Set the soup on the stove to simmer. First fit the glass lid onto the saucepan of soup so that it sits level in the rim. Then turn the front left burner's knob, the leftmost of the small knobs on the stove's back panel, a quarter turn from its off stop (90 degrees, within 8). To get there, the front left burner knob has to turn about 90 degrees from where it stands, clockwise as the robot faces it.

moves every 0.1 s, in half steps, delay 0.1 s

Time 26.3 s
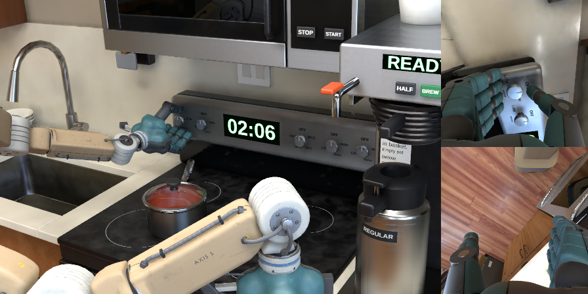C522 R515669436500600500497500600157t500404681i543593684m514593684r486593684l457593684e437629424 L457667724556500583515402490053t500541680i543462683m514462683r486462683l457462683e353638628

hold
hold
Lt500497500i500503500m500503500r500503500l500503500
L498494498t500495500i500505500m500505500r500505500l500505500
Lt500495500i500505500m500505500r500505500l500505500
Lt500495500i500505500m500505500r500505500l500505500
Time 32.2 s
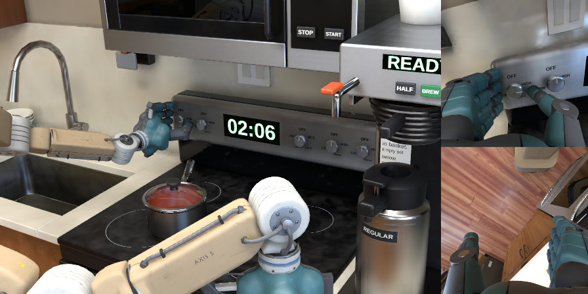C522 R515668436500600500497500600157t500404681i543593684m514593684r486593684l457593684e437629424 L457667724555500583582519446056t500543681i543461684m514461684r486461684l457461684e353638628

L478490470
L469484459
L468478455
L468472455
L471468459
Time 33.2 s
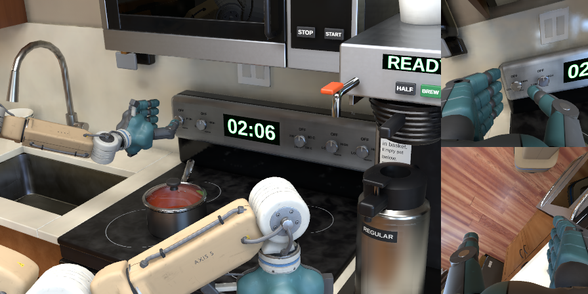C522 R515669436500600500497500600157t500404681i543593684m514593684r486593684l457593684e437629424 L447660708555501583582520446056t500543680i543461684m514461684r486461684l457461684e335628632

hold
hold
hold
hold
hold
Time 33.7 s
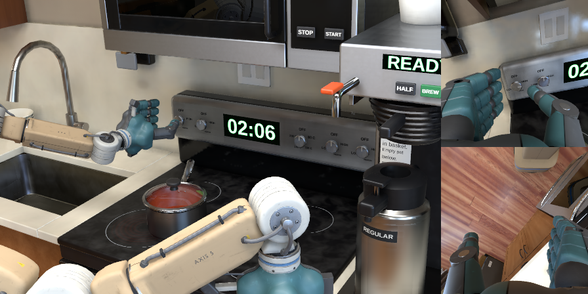C522 R515669436500600500497500600157t500404681i543593684m514593684r486593684l457593684e437629424 L447660708555500583582520446056t500543680i543461684m514461684r486461684l457461684e335628632

hold
hold
hold
hold
hold
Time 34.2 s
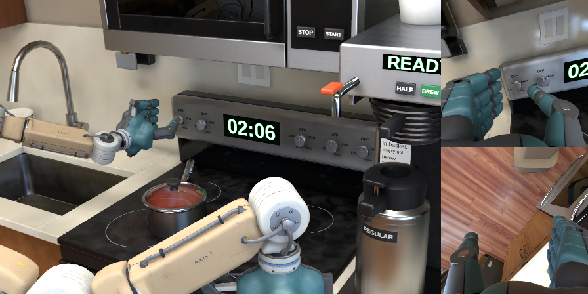C522 R515669436500600500497500600157t500404681i543593684m514593684r486593684l457593684e437629424 L447660708555500583582520446056t500543680i543461684m514461684r486461684l457461684e335628632

done
